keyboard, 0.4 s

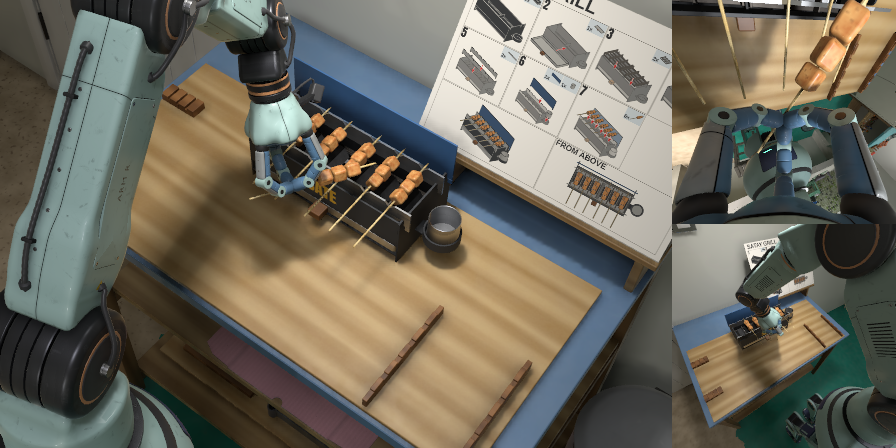R -59 1076 870, 18 90 -39, 37 -43 -83, 0, tips 0 -9 132, 6 3 132, -6 4 132. Base. Camera 1242, 0 80 60, 100 0 0

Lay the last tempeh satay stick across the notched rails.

> a34 r2 w70 q16
